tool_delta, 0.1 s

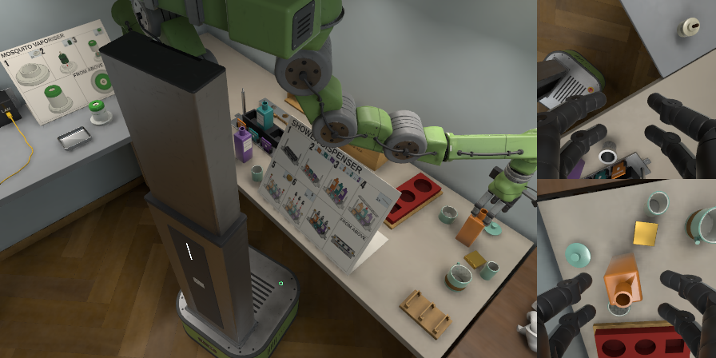R 616 872 648, 0 100 0, -83 0 -56, 66, tips 18 -41 146, 18 41 147, -18 41 146, -18 -41 146. L -440 795 1158, 0 100 0, -13 0 99, 39, tips 18 28 147, 18 -28 147, -18 -28 147, -18 27 147. Base. Camera 1039, -1 75 66, 100 1 0

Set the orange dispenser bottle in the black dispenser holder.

R486497514500500485501t500500500i500500500m500500500r500500500 L500500500500500500501i500499500m500499500r500500500 B500500500
